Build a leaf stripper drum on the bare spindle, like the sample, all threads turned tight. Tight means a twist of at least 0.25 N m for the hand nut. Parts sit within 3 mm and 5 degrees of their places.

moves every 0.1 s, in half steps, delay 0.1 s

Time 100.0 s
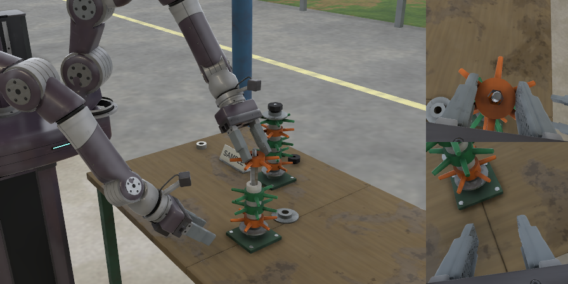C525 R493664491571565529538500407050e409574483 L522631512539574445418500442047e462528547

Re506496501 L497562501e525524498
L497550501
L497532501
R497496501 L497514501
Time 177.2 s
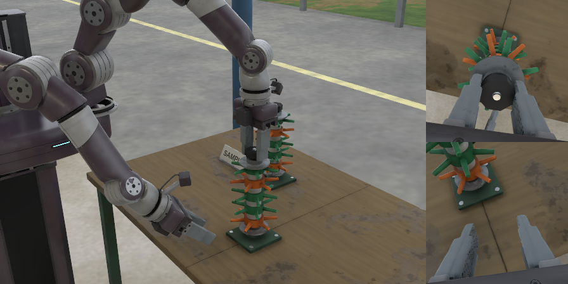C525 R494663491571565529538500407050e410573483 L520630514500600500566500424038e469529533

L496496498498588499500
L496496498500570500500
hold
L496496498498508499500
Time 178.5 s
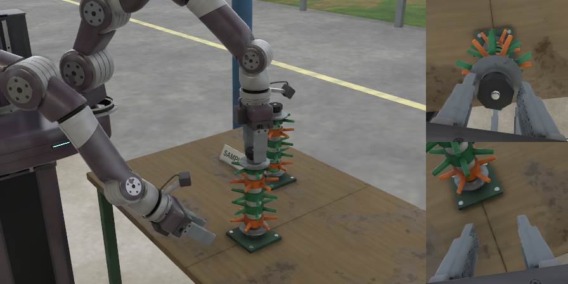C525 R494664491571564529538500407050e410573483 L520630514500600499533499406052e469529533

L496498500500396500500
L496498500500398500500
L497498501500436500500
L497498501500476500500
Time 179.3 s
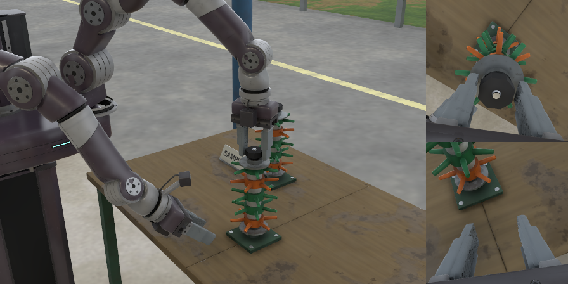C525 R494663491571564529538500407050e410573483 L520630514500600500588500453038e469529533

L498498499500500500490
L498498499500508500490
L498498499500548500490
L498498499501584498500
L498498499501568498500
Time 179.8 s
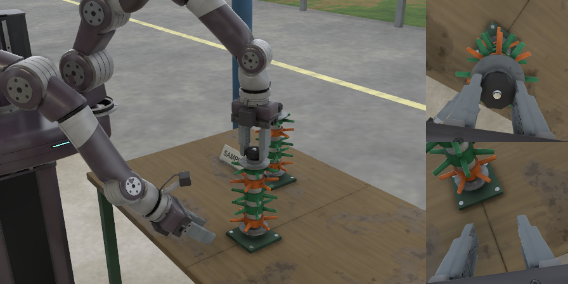C525 R493663491571564529538500407050e410573483 L520630514500600500582500442038e469529533

hold
hold
hold
hold
hold
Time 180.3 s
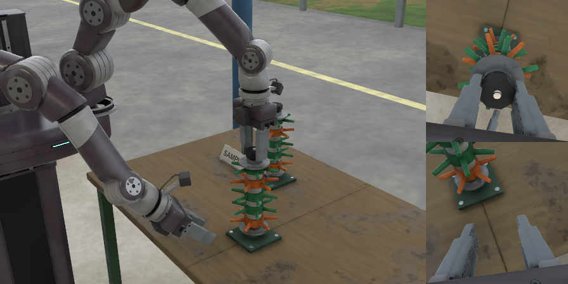C525 R493663491571564529538500407050e410573483 L520630514500600500563500422038e469529533

L498498499500506500516
hold
hold
hold
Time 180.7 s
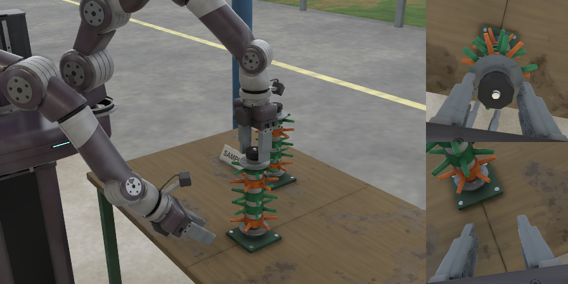C525 R494664491571565529538500407050e410573483 L520630514500600500561500421054e469529533

L495486502
L493466501500498500500
L485442504500494500500
L469424510500488500500
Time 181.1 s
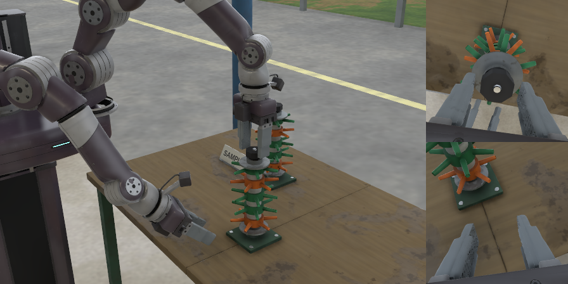C525 R494664491571565529538500407050e410573483 L520626514500600500562500422054e468528534

L447422519500484500540
L428432533500482500500
L421450552500482500500
L424470568500482500500
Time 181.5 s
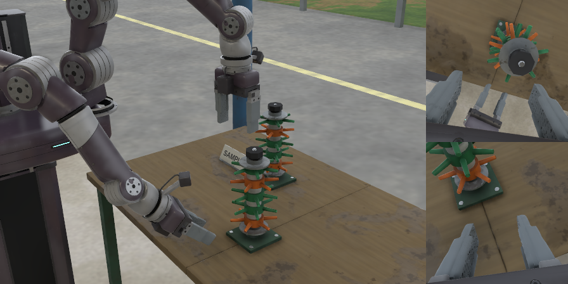C525 R493663491571564529538500407050e410573483 L507610521501600500572499430094e451515541

L435490582501482503500
L452506594501482503500
L470514598501482503500
L487518593502482501500
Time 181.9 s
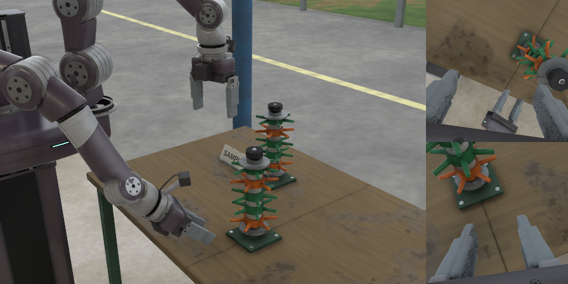C525 R493663491571564529538500407050e410573483 L497611539500600499580499440094e441512549

L499520579502486501500
L503522554502490501500
L504516530
hold
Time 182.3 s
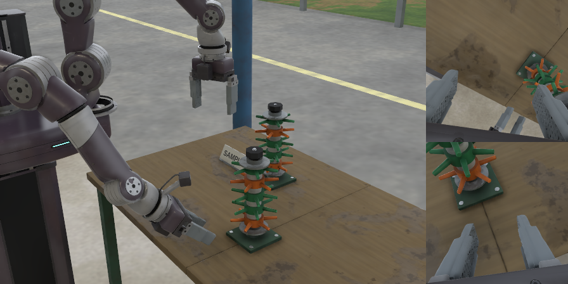C525 R494663491571565529538500407050e410573483 L497615551500600499584500446094e444513552

hold
hold
L497498503
hold
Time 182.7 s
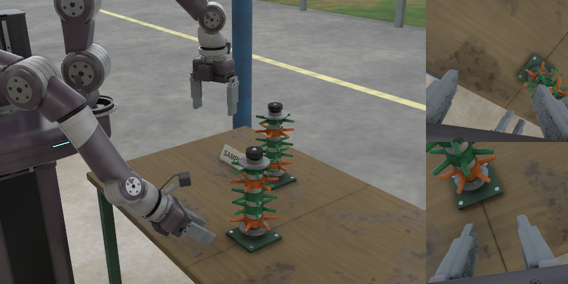C525 R493663491571564529538500407050e410573483 L497615551500600500584500446094e444513552

L497498501
hold
hold
hold
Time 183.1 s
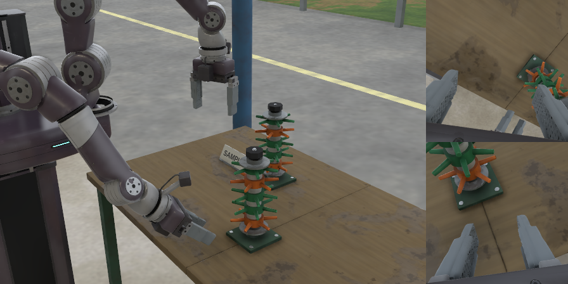C525 R494663491571565529538500407050e410573483 L497615551500600500584500446094e444513552

hold
hold
hold
hold
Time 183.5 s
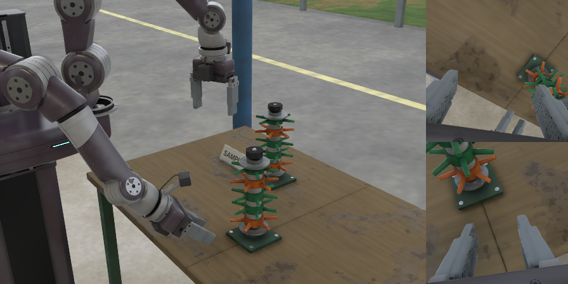C525 R494663491571564529538500407050e410573483 L497615551500600500584500446094e444513552

done
